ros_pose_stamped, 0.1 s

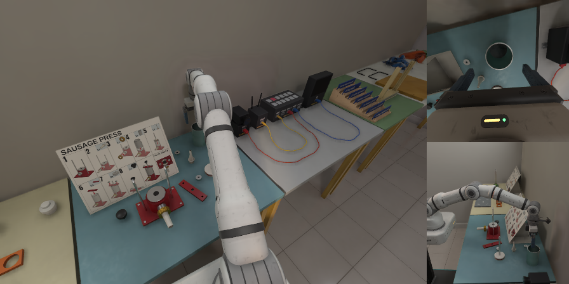R 781 -181 183, 4 -2 -100, -2 -100 2, 110. Base. Camera 0 113 775, 66 -32 -67, -44 -90 0
pose: {position: {x: 0.7806, y: -0.1809, z: 0.1826}, orientation: {x: 1.000, y: -0.012, z: 0.019, w: 0.011}}
gripper: {position: 0.1100}
base: {forward: 0.0000, left: 0.0000, turn_left: 0.000}

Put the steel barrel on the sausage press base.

pose: {position: {x: 0.7904, y: -0.1861, z: 0.1707}, orientation: {x: 1.000, y: 0.001, z: 0.002, w: 0.003}}
